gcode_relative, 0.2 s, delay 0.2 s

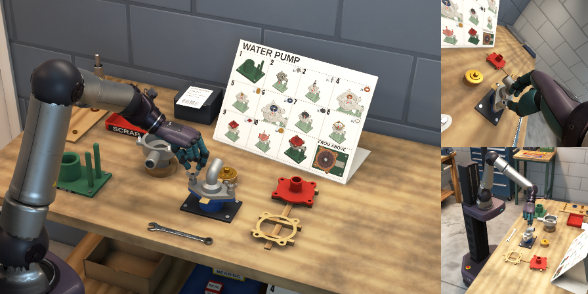R 550 -53 125, 8 -25 -96, 47 -84 26, 15, tips 15 32 124, 24 61 125, 6 62 125, -10 40 66, -21 39 59. Base. Camera -594 -1039 1187, 65 51 -56, 63 -78 2

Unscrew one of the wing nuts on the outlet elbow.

G91 G1 X-0.3 Y1.1 Z-0.6 A1.2 B-1.5 C-6.6 S14.4
